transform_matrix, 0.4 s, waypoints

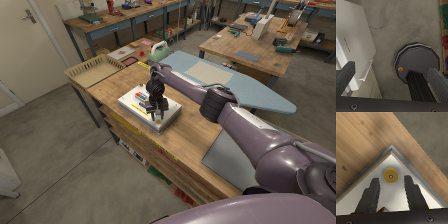R 615 -150 977, 1 0 -100, 13 99 0, 36. L 367 431 1221, 0 0 -100, 22 -98 0, 110. Base. Head -21 49. Camera 130 -26 1596, 61 -23 -75, -35 -94 0
right matrix: -0.992 0.125 0.008 0.615 0.125 0.992 -0.001 -0.150 -0.008 0.000 -1.000 0.977; gripper: 0.036
left matrix: 0.976 0.218 -0.002 0.367 0.218 -0.976 -0.002 0.431 -0.002 0.002 -1.000 1.221; gripper: 0.110
base: 0.000 0.000 0.000
head: -0.359 0.850

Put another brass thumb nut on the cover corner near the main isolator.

right matrix: -0.993 0.122 -0.004 0.615 0.122 0.993 -0.005 -0.151 0.004 -0.006 -1.000 0.985
left matrix: 0.976 0.218 -0.002 0.367 0.218 -0.976 -0.002 0.432 -0.002 0.001 -1.000 1.220
base: 0.000 0.000 -0.001
